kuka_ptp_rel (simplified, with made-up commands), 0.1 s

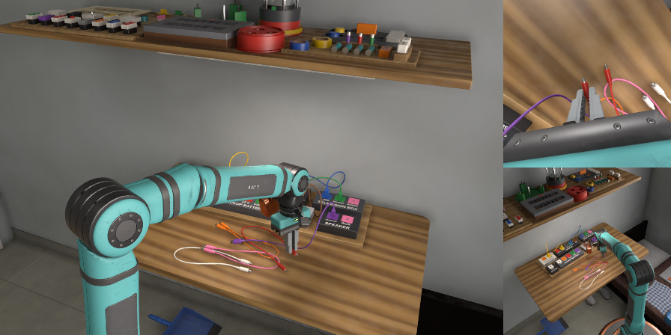R joints 8 1 109 -6 71 -75, 635 -99 47, -4 -10 -99, -94 35 0, 9. Base. Camera -248 -594 864, 71 52 -48, 59 -81 1

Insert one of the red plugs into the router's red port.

PTP_REL {A1 -0.17, A2 -0.13, A3 -0.34, A4 0.36, A5 0.35, A6 -1.23}
GRIP(0.0)
